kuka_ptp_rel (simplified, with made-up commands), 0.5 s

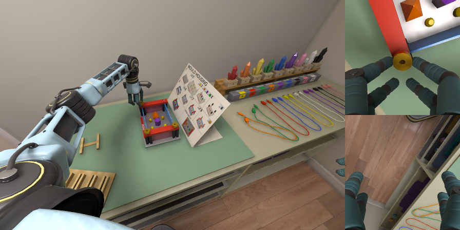R joints -25 119 31 107 116 -85 -46, 431 -339 274, 0 0 -100, 24 97 0, 112, tips 19 -66 131, 19 66 131, -19 66 131, -19 -66 131. L joints 67 51 -55 54 -112 94 -159, 558 473 118, 0 1 -100, -92 -40 0, 24, tips 18 20 131, 19 -20 131, -19 -13 129, -19 13 129. Torso joints 699. Base. Head 27 45. Camera 126 37 602, 63 32 -71, 45 -89 0

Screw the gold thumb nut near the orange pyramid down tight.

R: PTP_REL {A1 0.02, A2 0.03, A3 0.02, A4 0.05, A5 0.02, A6 0.00, A7 0.07}
L: PTP_REL {A1 -2.70, A2 1.82, A3 2.34, A4 4.71, A5 0.24, A6 0.96, A7 32.45}
L: GRIP(32.9)
L: SET_thumb({thumb_x 0.3, thumb_y 9.1, thumb_z 1.4})
L: SET_index({index_x 0.0, index_y -12.3, index_z 2.2})
L: SET_middle({middle_x 0.0, middle_y -3.5, middle_z 0.1})
L: SET_ring({ring_x 0.0, ring_y 4.2, ring_z 0.1})
